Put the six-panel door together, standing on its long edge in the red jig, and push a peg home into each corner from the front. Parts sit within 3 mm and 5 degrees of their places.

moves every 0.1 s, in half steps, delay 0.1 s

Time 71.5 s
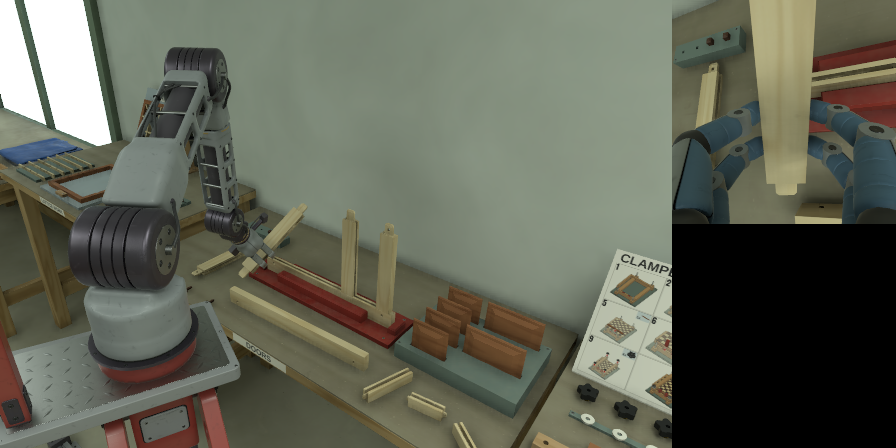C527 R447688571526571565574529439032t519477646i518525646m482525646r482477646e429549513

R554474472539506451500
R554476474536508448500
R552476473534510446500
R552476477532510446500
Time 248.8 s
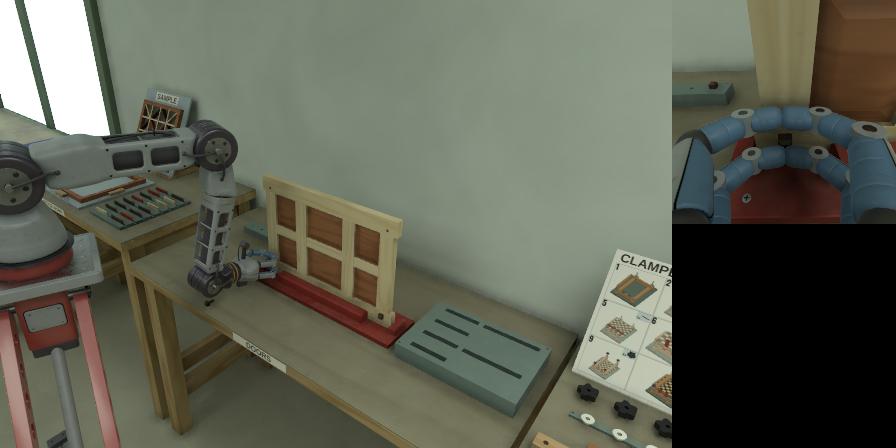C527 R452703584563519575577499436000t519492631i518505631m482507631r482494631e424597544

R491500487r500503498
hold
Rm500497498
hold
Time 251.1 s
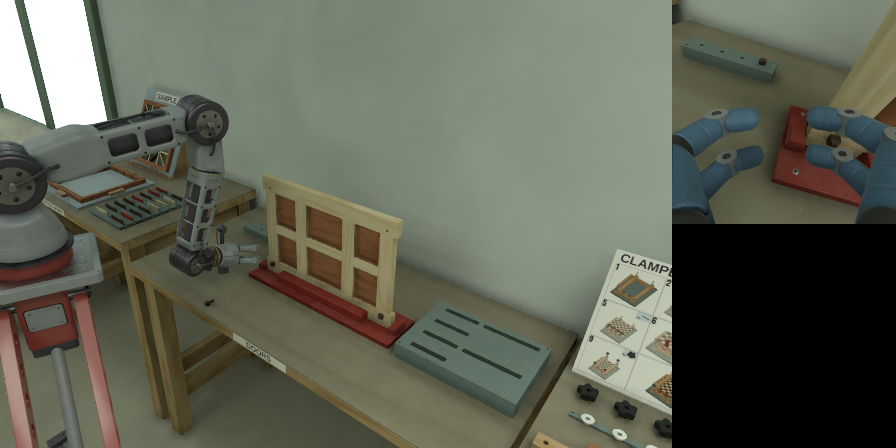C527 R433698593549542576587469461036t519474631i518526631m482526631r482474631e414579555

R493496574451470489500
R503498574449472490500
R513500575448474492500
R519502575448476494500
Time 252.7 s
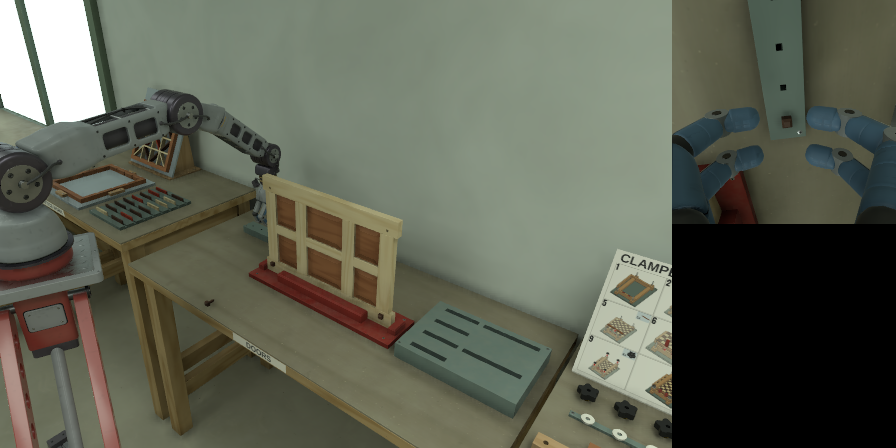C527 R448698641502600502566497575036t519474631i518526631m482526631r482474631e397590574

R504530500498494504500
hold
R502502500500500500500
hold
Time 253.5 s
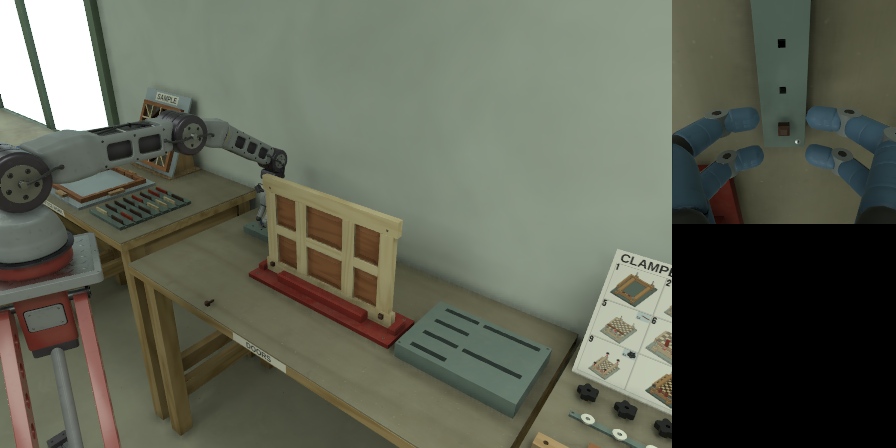C527 R449705641500600501564499577034t519474631i518525631m482525631r482475631e397599574

R500542500i500495500m500495500r500505500
R500536500500498500500t500503500i500495500m500495500r500505500
R500520500t500502500i500495500m500495500r500505500
R500508500t500503500i500495500m500495500r500505500
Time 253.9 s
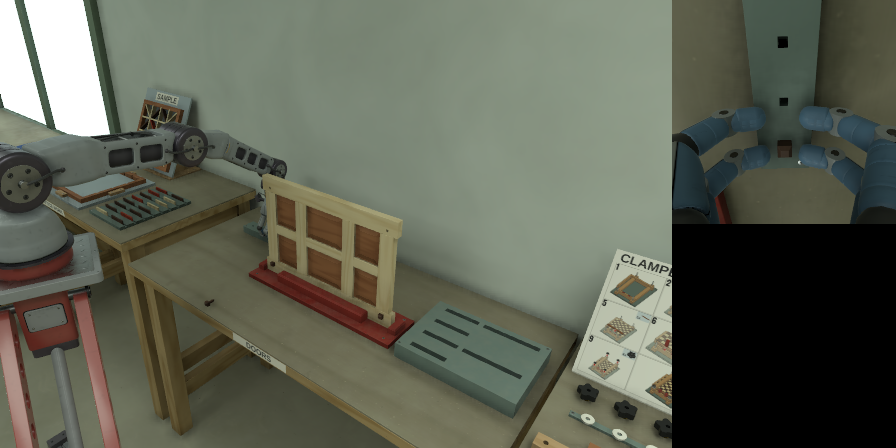C527 R449711641501600501563499578024t519479631i518519631m482519631r482481631e397606574

Rt500503500i500495500m500495500r500505500
Rt500504500i500495500m500495500r500505500
Rt500504500i500495500m500495500r500505500
Rt500504500i500495500m500495500r500505500
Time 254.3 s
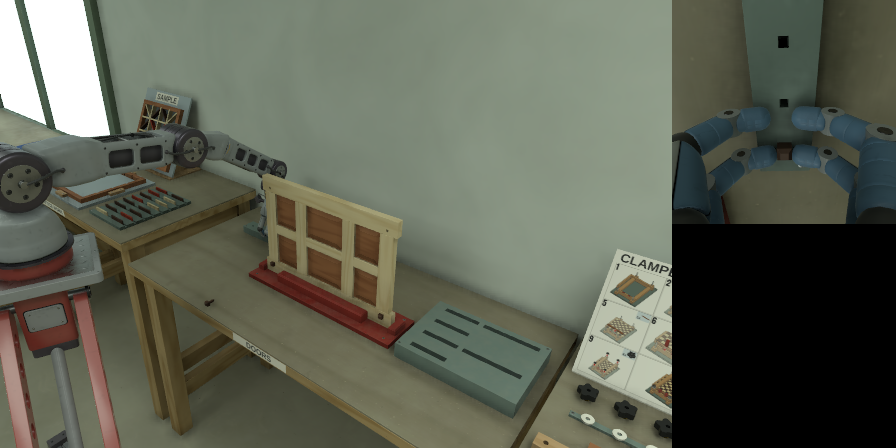C527 R449712641501600501563499578013t519484631i518513631m482513631r482487631e397607574

Rt500504500i500495500m500500499r500500499
Rt500504500i500495500m500500499r500500499
Rt500505500i500495500
Rt500504500i500496500
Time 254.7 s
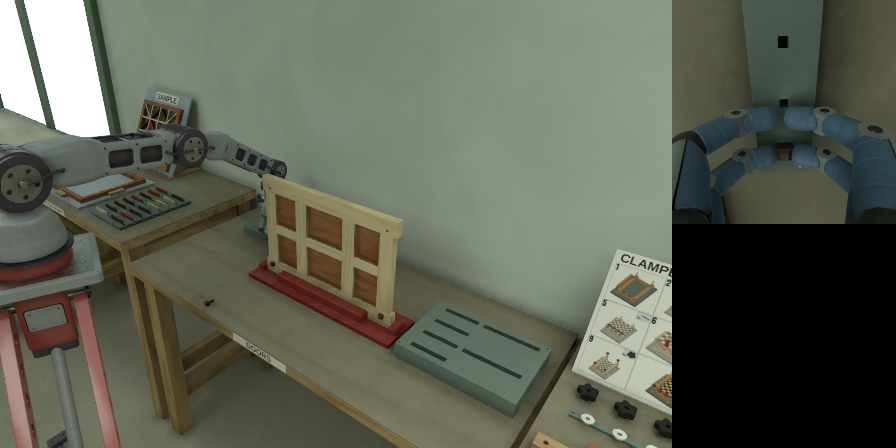C527 R449712641501600501563499578002t519489631i518507631m482514631r482486631e397607574

Rt500504500
Rt500504500
Rt500504500
R500496500t500501498i500496497m500496498r500504498
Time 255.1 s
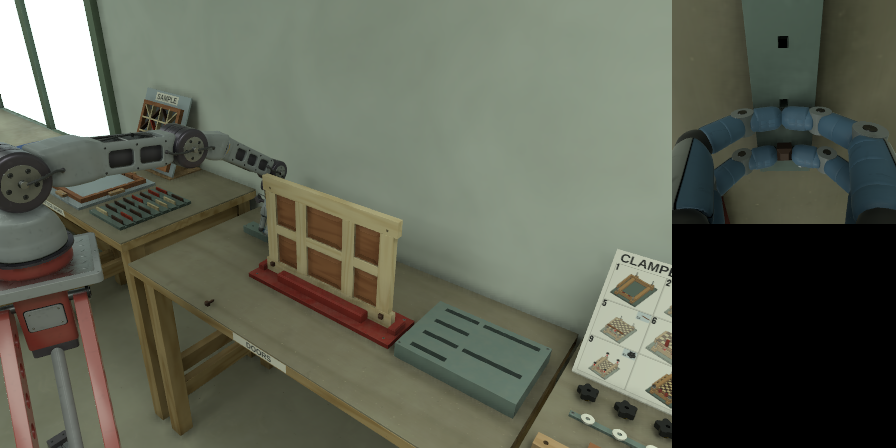C527 R449712641501600501563499578000t519493631i518506631m482514631r482486631e397607574

R502468500t500507494i500487491m500487492r500513493
R504434498500502500500t500512490i500479484m500479486r500520487
R511408489506506500500t500514490i500478483m500478485r500522485
R520404475512510503500
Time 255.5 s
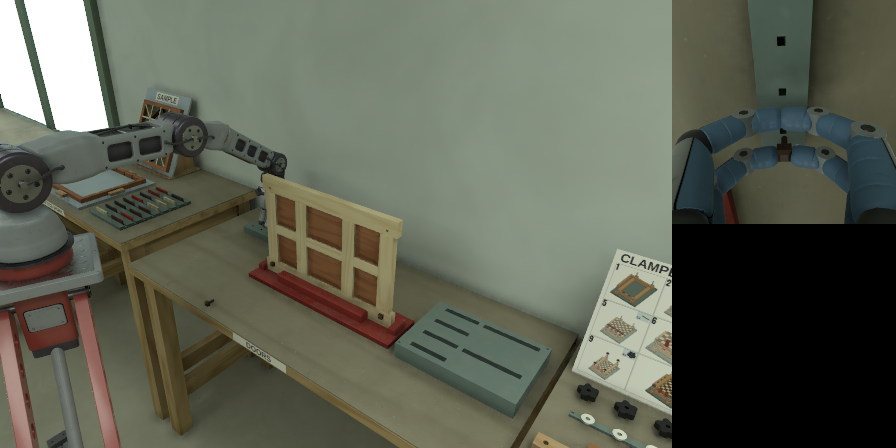C527 R450700640501600503564497576000t519493629i518503629m482512630r482488630e398592573

R535406458520516503500
R546416449524520504500
R550418443526522504500
R550420443528522506500t500509493i500484488m500483489r500517489
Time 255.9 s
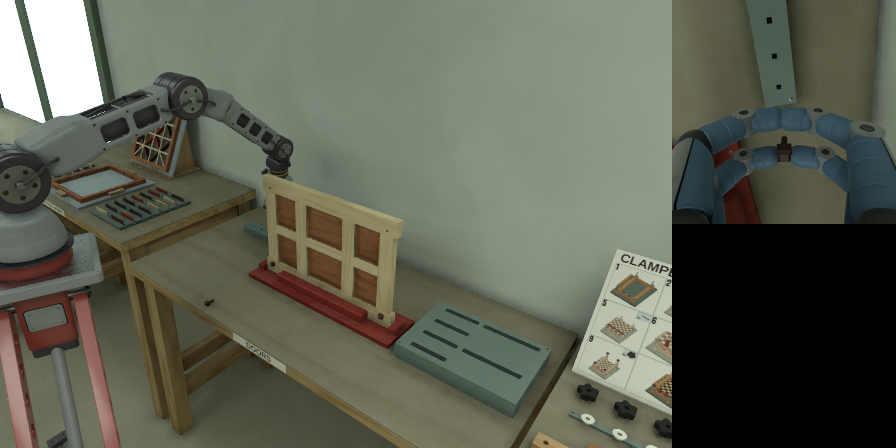C527 R458682631500598519574487566000t519494629i518503629m482512630r482488630e404567563

R550418441528522506500t500505496i500490493m500488494r500512494
R550418443528522504500t500500498i500496497m500494497r500506497
R548420443528522504500t499498500i500501500m500498500r500502500
R550422443528522504500t499498500m500498499r500502499
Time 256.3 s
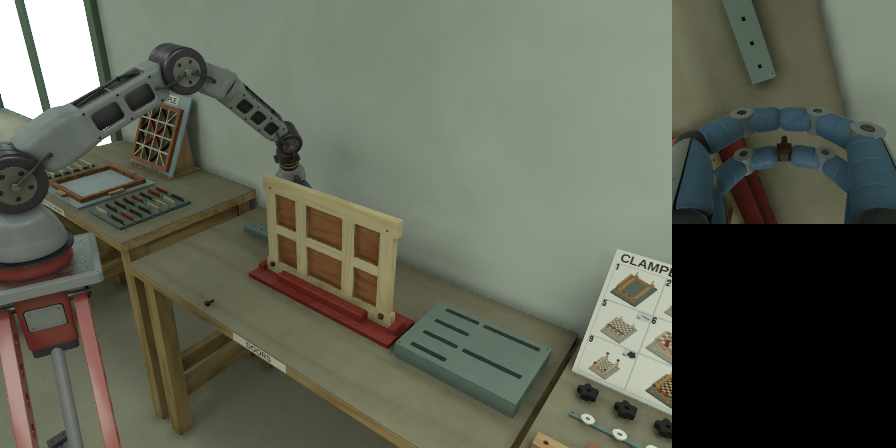C527 R469664619502592539584477549000t519491629i518504629m482512630r482488630e408549548

R550420443528522504500t500499500
R548420443528522504500
R548420443528522506500t500506496i500492494m500489494r500511494
R550422443528522506500t500512492i500484487m500481488r500519488
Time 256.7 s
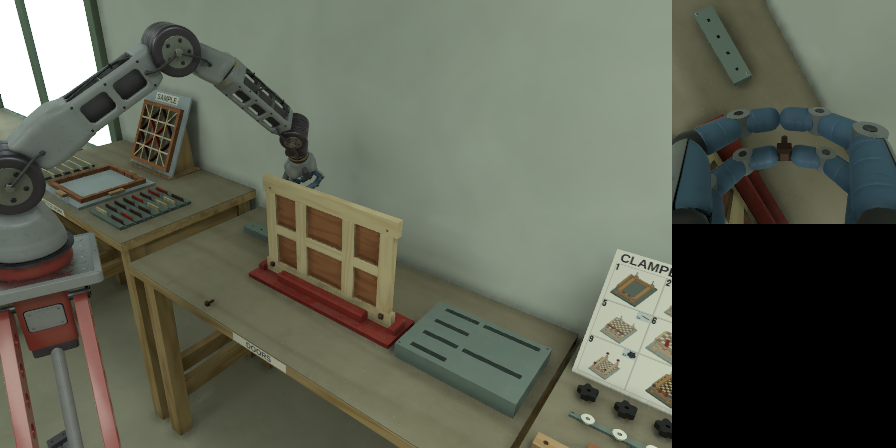C527 R479647607507582556591472529000t519491629i518504629m482512630r482488630e410538535

R550422441528522506500t500514491i500481485m500478485r500522485
R546424437528522506500t500508494i500487490m500482489r500517489
R543430431528522504500t500504498i500492495m500488494r500512494
R539436424528520504500t500499500i500499499m500494497r500506497
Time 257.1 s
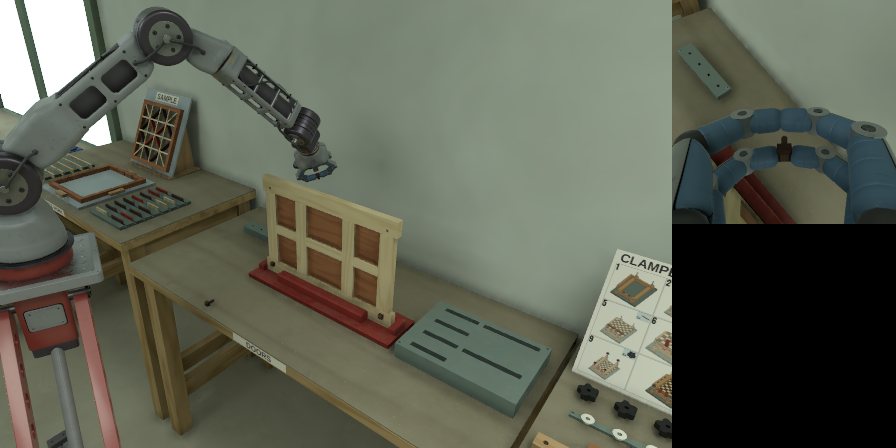C527 R488632596514572568595471511000t519493628i518503628m482512630r482488630e410532525

R538444416528518502500t500496501i500503501m500498499r500502499
R534452408528518500500t500497501
R529462402526518498500r500502499
R525470399524518498500t500506497i500492495m500489494r500511494
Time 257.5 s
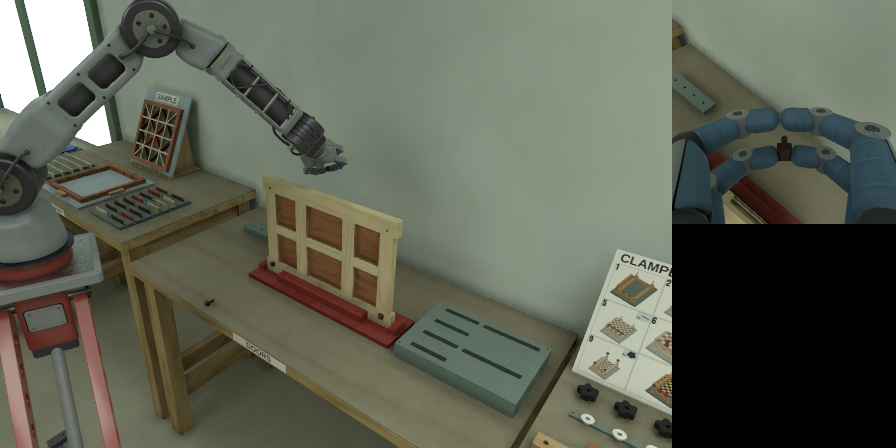C527 R496621578524557579596472491001t519489629i518506629m482513630r482487630e410526512

R525478397524518500500t500512493i500483488m500481488r500519488
R527488396526518502500t500514491i500481486m500478485r500522485
R533498396528518502500t500508495i500487491m500482489r500517489
R535506398528518500500t500504498i500493496m500488494r500512494
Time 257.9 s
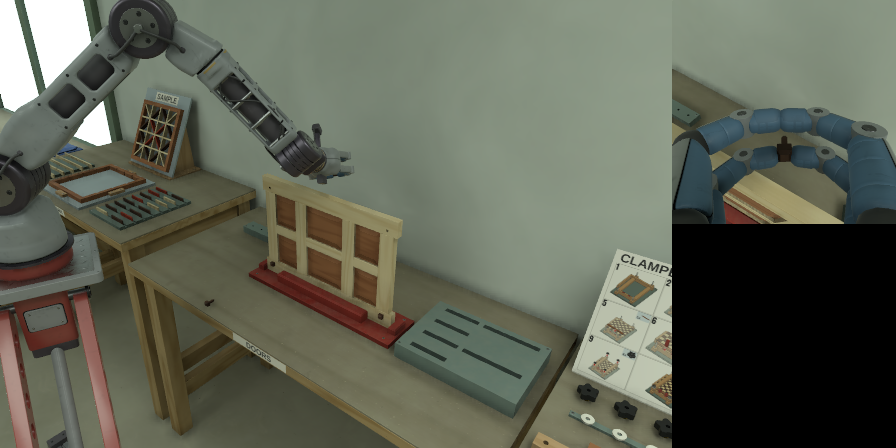C527 R503616554536539585593476472000t519493628i518503627m482512630r482488629e412525496

R539516400528520500500t500499500i500499499m500494497r500506497
R543522403530522500500t500496502i500503502m500498500r500502500
R547530405532522500500m500498499
R546534407532522500500i500502501r500502499
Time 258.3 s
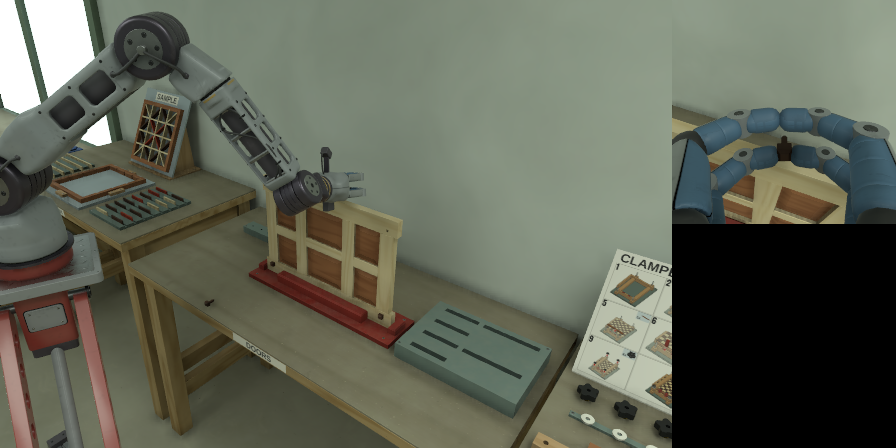C527 R512620533549521585587484453000t519489629i518505629m482513630r482487631e420535484

R546536409530522500500t500506497i500492495m500489494r500511494
R546540413530522502500t500512493i500483488m500481488r500519488
R547550433526520502500t500514490i500481485m500478484r500522484
R543560459520514501500t500509494i500487491m500482489r500517489
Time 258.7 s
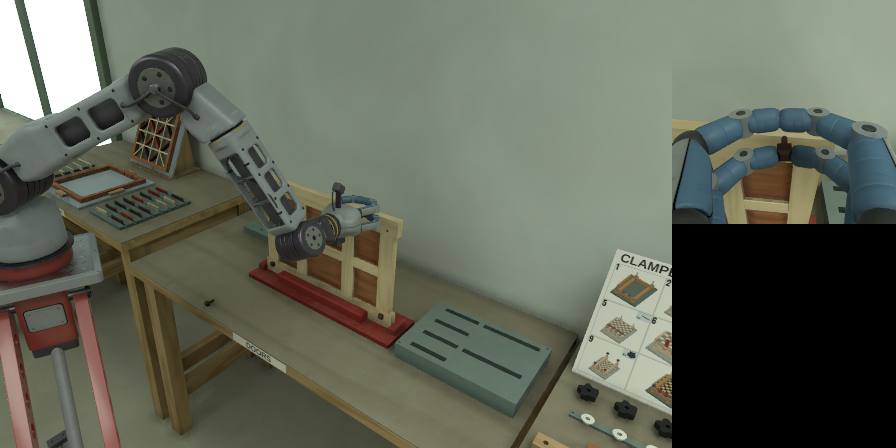C527 R522628515561504579579496439000t519492628i518503627m482512630r482488630e428550474

R535558492512508501500t500504498i500493496m500488494r500512494
R523550512t500499500i500499499m500494497r500506497
R511528515t500497501i500503501m500498499r500502499
R504510504t500497501i500503501
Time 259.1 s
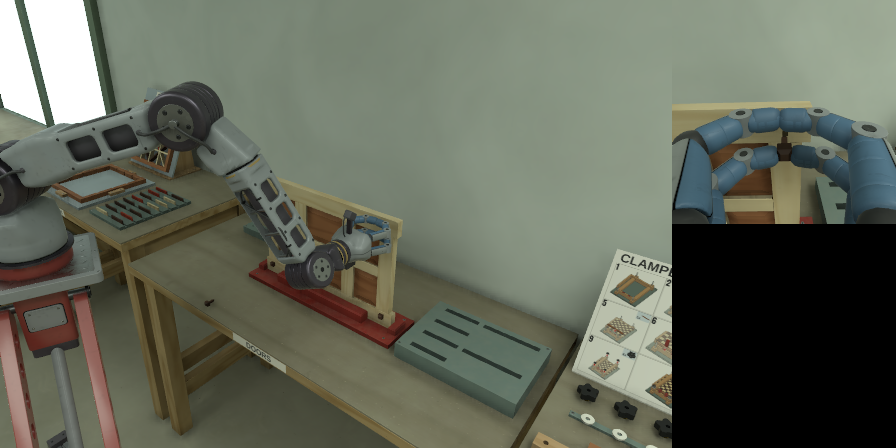C527 R527638515564500577577500436000t519491628i518503628m482512630r482488630e432560474

R500500500
Rt500506497i500492495m500489494r500511494
Rt500512493i500484489m500481488r500519488
Rt499514491i500481486m500478485r500522485
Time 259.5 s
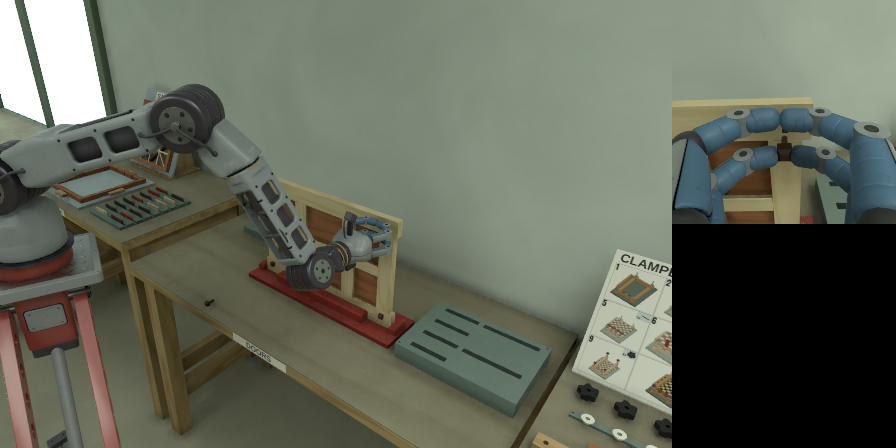C527 R527638515564500577577500436000t519491628i518503627m482512630r482488630e433561475

Rt499508495i500487491m500482489r500517489
Rt500503498i500493496m500488494r500512494
R506500506500500498500t500499500i500499499m500494497r500506497
R513500513502500498500t500496502i500503502m500498500r500502500
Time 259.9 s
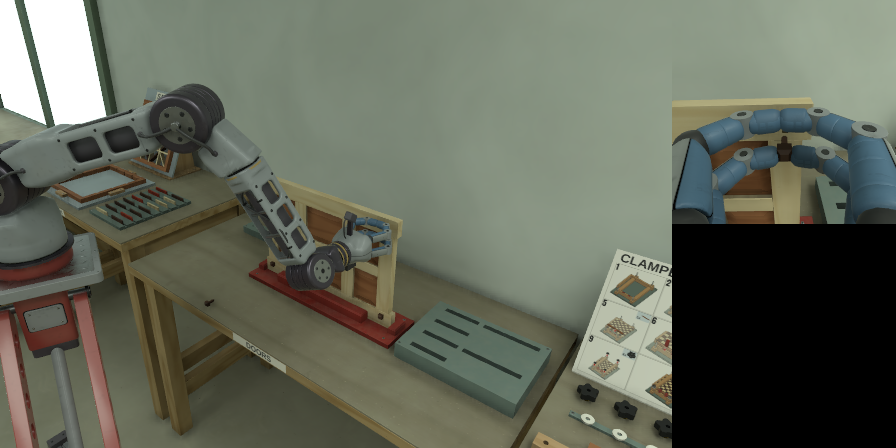C527 R527638515564500577577500436000t518492628i518503627m482512630r482488630e433561475

R515500517m500498499r500502499
R513500515i500502501
R511500515t500505497i500493495m500490494r500510494
R511500513t500512493i500484489m500482489r500518489
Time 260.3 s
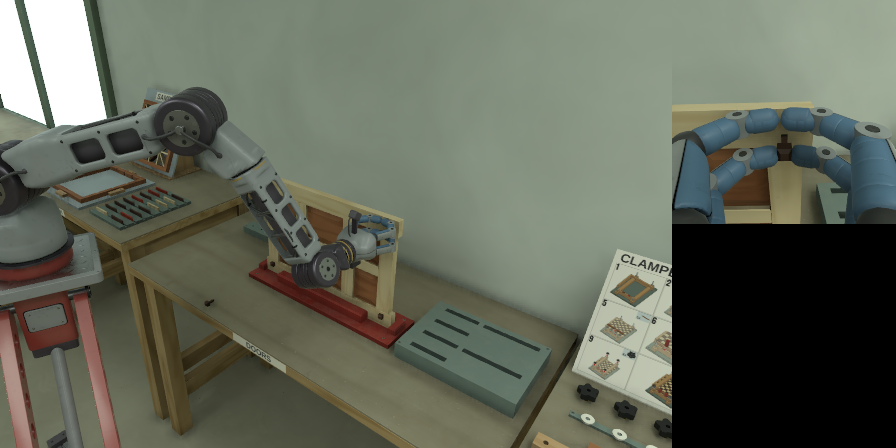C527 R530638518564499577577500436000t518490629i518504628m482512630r482488630e434563477

R507498509t500514491i500481486m500477485r500522485
Rt500509495i500487491m500482489r500518489
R496500496t500504497i500492495m500487493r500512493
R495500492t501500500i500498499m500493497r500506497
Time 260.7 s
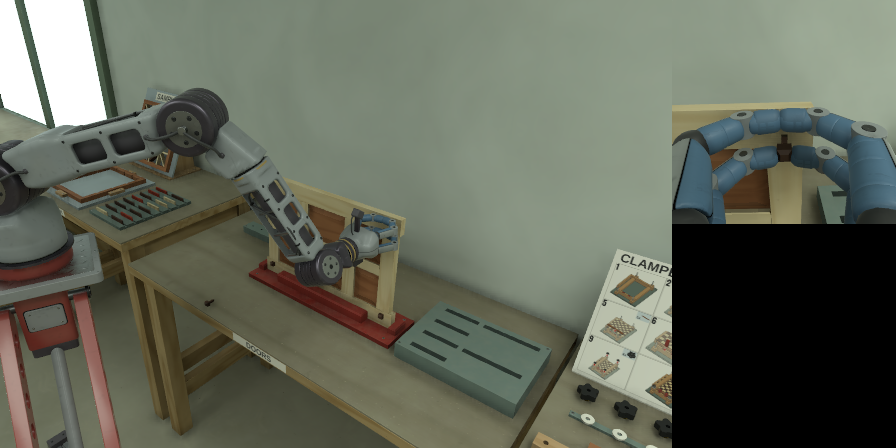C527 R531638519564499577577500436000t518492628i518503627m482512630r482488630e434564478

R493500489t500497502i500503502m500498500r500502500
R493500491t500497501m500498499
Ri500502501r500502499
R498500498t500505497i500493495m500490494r500510494
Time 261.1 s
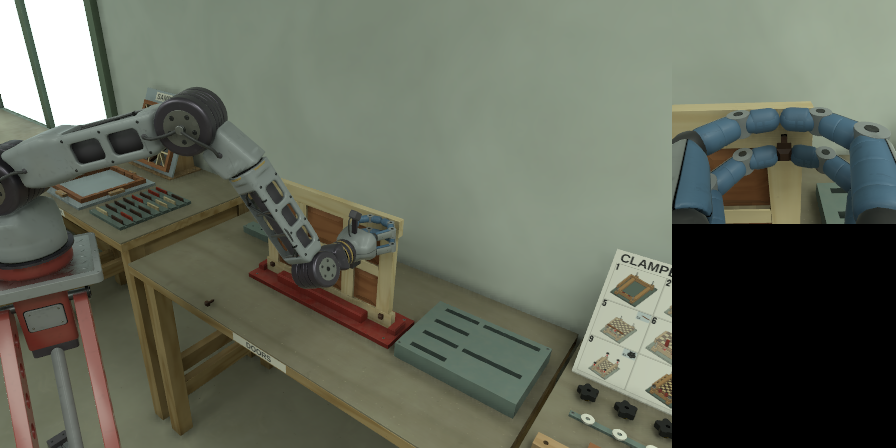C527 R530638517564499577577500436001t518489629i518506629m482513630r482487630e434563477

Rt500512493i500484488m500482488r500518488
Rt500514491i500481485m500478484r500522484
Rt500509495i500487491m500482489r500518489
Rt500505497i500490494m500485492r500515492
Rt500501498i500496496m500489494r500511494
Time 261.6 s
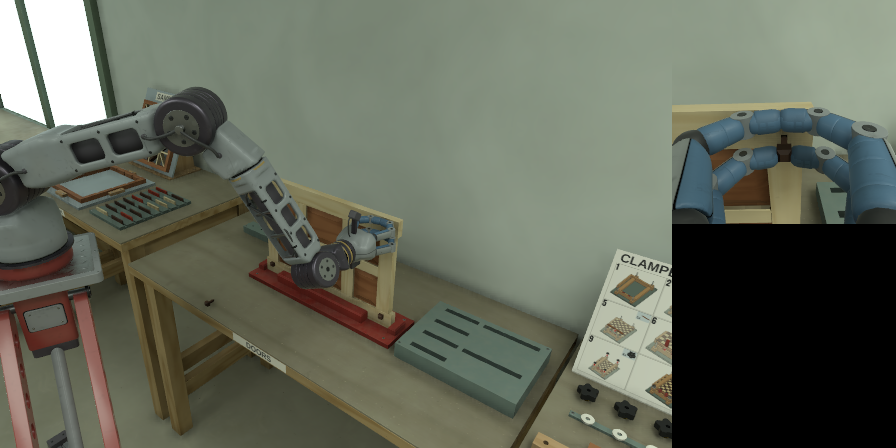C527 R530638517564499577577500436000t518492628i518503627m482512630r482488630e434563477

Rt500492501i500508501m500498498r500502498
Rt500486503i500518503m500505500r500495500
Ri500518504m500506501r500494501
Rm500506502r500494502
Rt500499500i500504501m500503501r500497501
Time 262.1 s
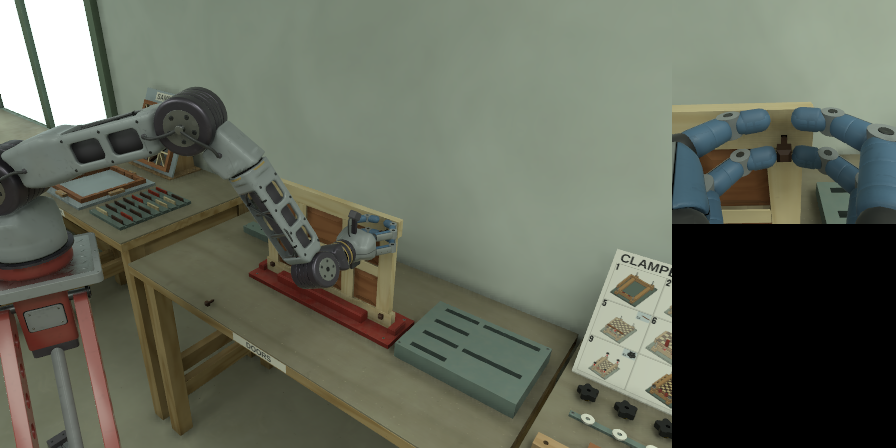C527 R530638517564499577577500436023t518479630i518519630m482516630r482483630e434563477

Rr500499500
Rt500502500i500499500
hold
R498500498i500498500
R489500487t501501500
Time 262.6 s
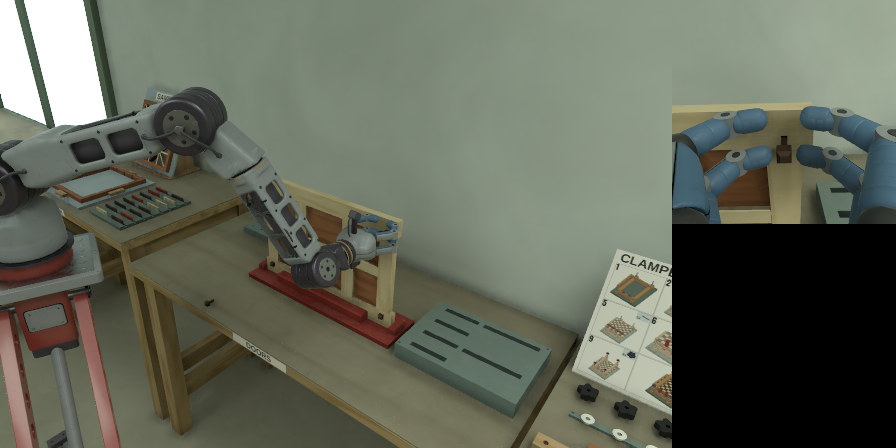C527 R530638517564499577577500436024t518480630i518520630m482518631r482482630e434563477

R480500477
R483498479t500501500
Rt500501500i500499500
hold
